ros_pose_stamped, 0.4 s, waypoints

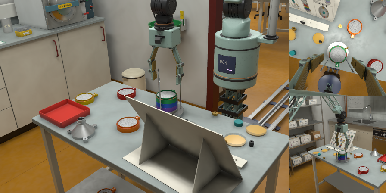R 820 43 189, 1 0 -100, 13 -99 0, 121. Base. Camera 1877 890 756, -66 -62 -44, -66 75 -6
pose: {position: {x: 0.8204, y: 0.0434, z: 0.1888}, orientation: {x: -0.998, y: -0.064, z: -0.006, w: 0.001}}
gripper: {position: 0.1211}
base: {forward: 0.0000, left: 0.0000, turn_left: 0.000}

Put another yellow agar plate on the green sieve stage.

pose: {position: {x: 0.8264, y: 0.1180, z: 0.2202}, orientation: {x: -1.000, y: -0.002, z: 0.001, w: -0.001}}
gripper: {position: 0.1171}
